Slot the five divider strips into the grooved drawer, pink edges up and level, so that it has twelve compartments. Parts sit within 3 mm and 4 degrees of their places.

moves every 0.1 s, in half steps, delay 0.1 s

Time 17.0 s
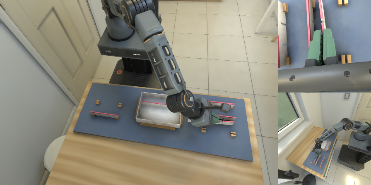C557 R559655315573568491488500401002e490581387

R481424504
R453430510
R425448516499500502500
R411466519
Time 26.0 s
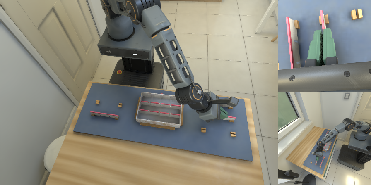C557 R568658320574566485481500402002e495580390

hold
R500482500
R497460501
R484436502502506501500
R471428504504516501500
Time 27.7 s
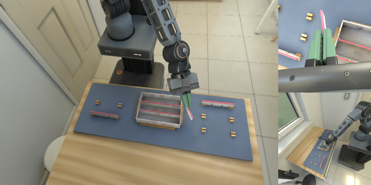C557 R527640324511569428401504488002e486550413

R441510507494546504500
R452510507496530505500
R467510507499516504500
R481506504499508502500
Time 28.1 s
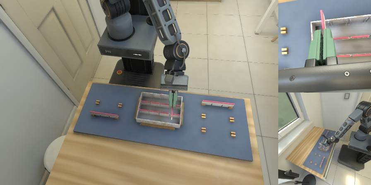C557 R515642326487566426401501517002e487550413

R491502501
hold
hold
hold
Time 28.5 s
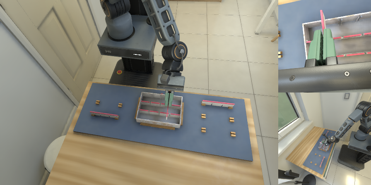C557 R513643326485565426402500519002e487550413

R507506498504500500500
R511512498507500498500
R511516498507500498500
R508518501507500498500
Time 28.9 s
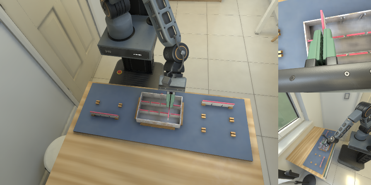C557 R515645326486568428402500519002e488551411

R506518500
R502516501
R500510500
R498506499
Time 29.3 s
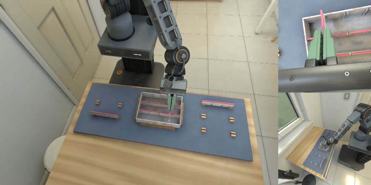C557 R516648326486570430402500520002e489553410

R500504496
R498502493
R500502496497500501500
R500502500495500502500
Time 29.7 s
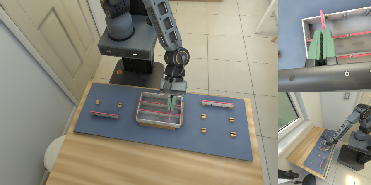C557 R516649325486569429402500519002e489554409

R501504503493500502500
R501506503491500501500
R499510504
R499512502
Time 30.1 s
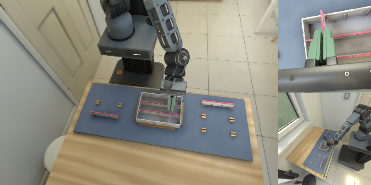C557 R516650326485565426402500519002e491554409

R500518500
R500520500
R500520500
R500520500
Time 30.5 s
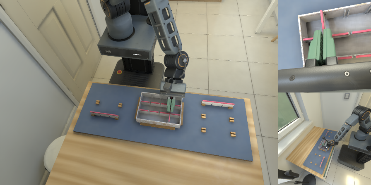C557 R516654326485565426402500519002e492557407

R500518500
R500512500
R500506500
hold
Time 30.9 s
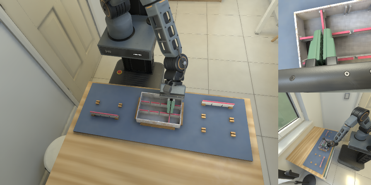C557 R516657326485565426402500519002e493558406

hold
R500502500500500500512
hold
hold
hold
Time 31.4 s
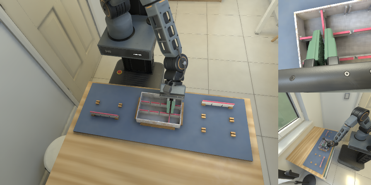C557 R516657326486566426402500519014e493558406

hold
hold
R500490500
R500472500
R506450500501494498508
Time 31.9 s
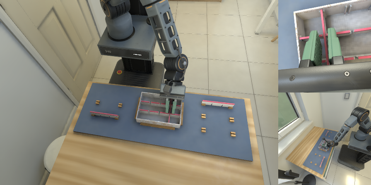C557 R516656326485566426402500519014e492557407

R518430503501482496500
R532430506503468497517
R546448509508452497500
R557466509510442497523
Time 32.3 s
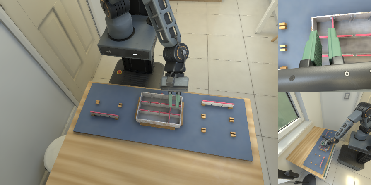C557 R521642327500567426400502502020e486549414

R558476512509440499500
R560482512506440500507
R561484513504438500500
R561488515503438499500
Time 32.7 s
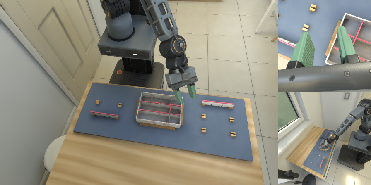C557 R532638329528571436407504463041e483547415

R561492515501438498500
R561494515499438497500
R559494514497438497500
R556496515495440496500
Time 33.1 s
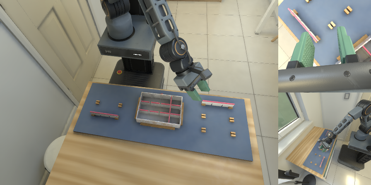C557 R546635332555571456434504425041e484549412

R554496515493442495500
R551498513493450495500
R542500512495464496500
R533500509497478497500
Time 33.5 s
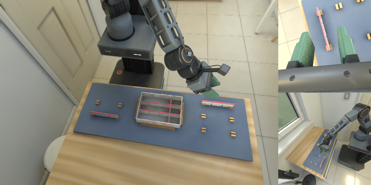C557 R559635335572567482474501403041e487555405

R522498504
R512498502498496499500
R504500501
hold
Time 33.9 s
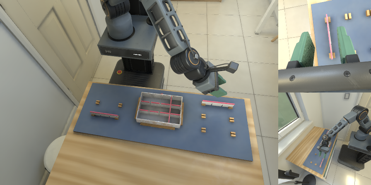C557 R563634336574566486482500402041e489557405

hold
hold
R501488498499500497500
R503478497
R503490499498502499500
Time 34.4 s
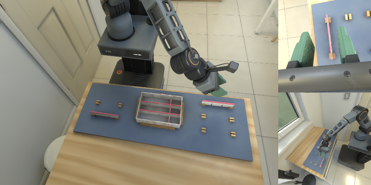C557 R563634336574566486482500402041e488556405

R503510499502502501500
R501514498
R498510499
hold
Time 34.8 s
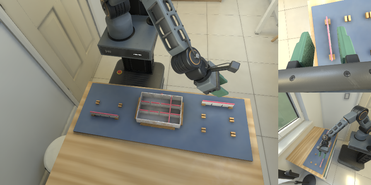C557 R564634336574566486481500402041e489557405

R500502500
hold
hold
R500486500498500499500
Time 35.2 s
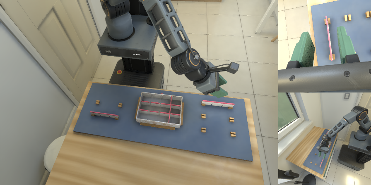C557 R564634336574566486481500402041e489557404

R500478500
R499492502
R500510500
R500516500502500501500
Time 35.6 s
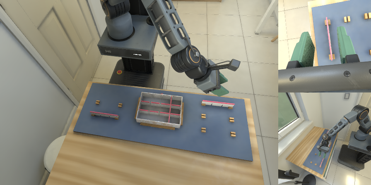C557 R564633336574565485481500402041e489556405

R500510500
hold
R498502499
hold
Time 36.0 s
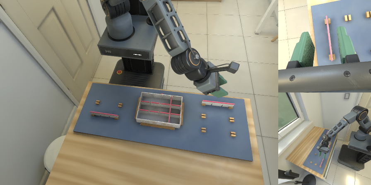C557 R564634336574566486481500402041e489557405

R500500500
R502500501499500502477
R509510499
R517524496
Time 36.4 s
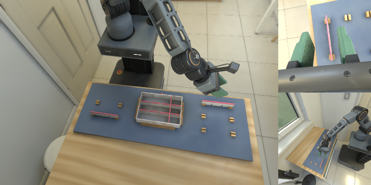C557 R564635336573566485481500402039e490558404

R526546493
R530562494
R523574496
R509574499
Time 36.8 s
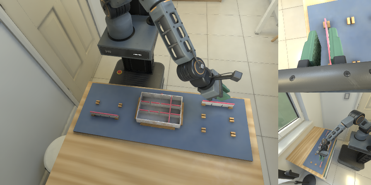C557 R570648335573566486481500402018e495566399

R503560499
R500540500
R500520500
hold
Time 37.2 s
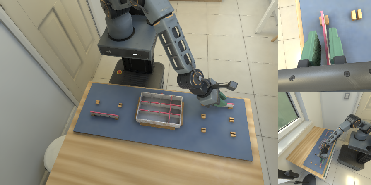C557 R570658335573566485481500402018e497571397

hold
R498498499500500500482
R498500499
hold
hold
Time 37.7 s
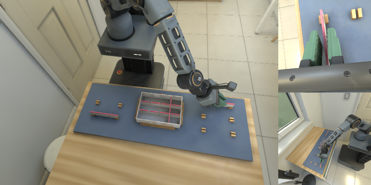C557 R570658334573566485481500402004e497571397

hold
hold
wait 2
R500482500
R497460501
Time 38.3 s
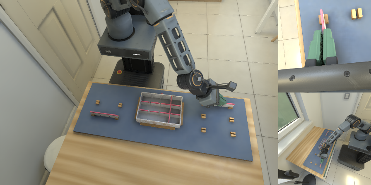C557 R570658334573566485481500402002e497571397

R483436500502506501500
R465428497504514501500
R445444492505534504500
R429470490508552507500
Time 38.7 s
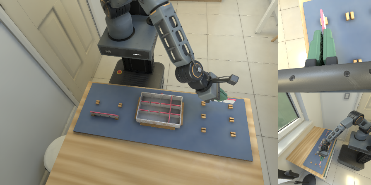C557 R565644334572567480472501404002e491560403

R423486489508560507500
R421492489508564507500
R420496491506564507500
R420498491502564505500
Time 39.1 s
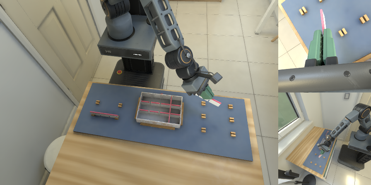C557 R550641332556572459438504422002e487552409

R418500490499564504500
R417502492497564503500
R415504493496564500500
R415504493491564501500
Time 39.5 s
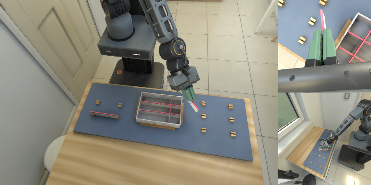C557 R530640330526573436406502465002e483547415

R416506491489564500500
R419508492489560502500
R429510494490546503500
R443510497495530502500
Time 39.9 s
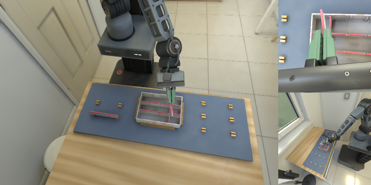C557 R512641328494567426400501508002e483547415

R462508498499516502500
R479506498500508500500
hold
hold
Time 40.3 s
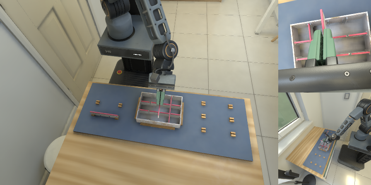C557 R505643328486566426402501519002e483547414

R500500500
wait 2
R500506500504500501500
R500512500506500500500
R502516501507500498500
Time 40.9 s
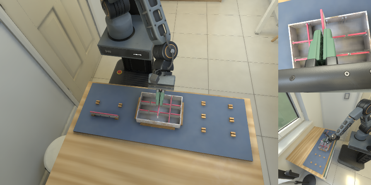C557 R505644328486568428402500520002e483548413

R502518501507500498500
R500518500
R498516499503498499500
R500512500
